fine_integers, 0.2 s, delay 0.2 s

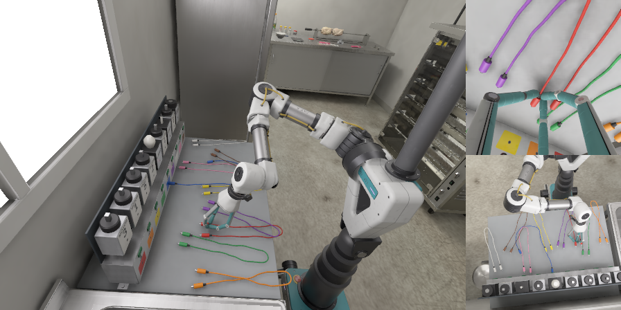R 561 -9 22, 38 0 -93, 3 100 2, 3, tips 0 -16 198, 2 -1 198, -5 3 200. Base. Camera 533 520 781, -4 -79 -61, -100 -2 9
56076,-936,2230,518,27531,133,331,0,-1596,19837,247,-55,19819,-492,283,20015,0,0,0

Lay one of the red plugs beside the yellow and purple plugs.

57363,-6007,8570,1959,27467,-227,464,0,-1101,19741,-556,-358,19518,706,-423,19514,9,-3,0
